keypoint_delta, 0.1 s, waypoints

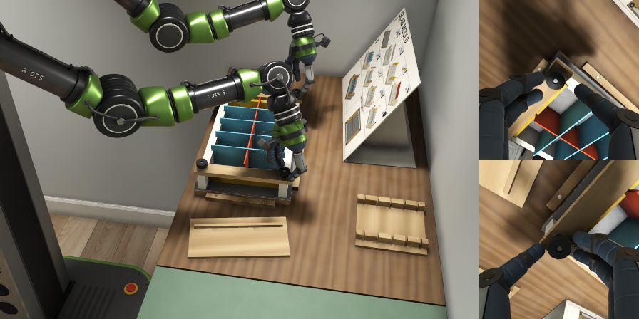R 106 872 999, -4 100 6, -61 -7 79, 33, tips 0 -26 146, 12 25 146, -12 24 147. L 166 844 1341, -3 100 7, 42 8 -91, 36, tips 0 27 145, 12 -26 146, -12 -26 147. Base. Camera 1833, 0 64 76, 100 0 0

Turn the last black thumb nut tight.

R500500500505500499493500501t500500500i500500500m500500500 L500500500502500496499499504t500500499i500500500m500500499 B500500500
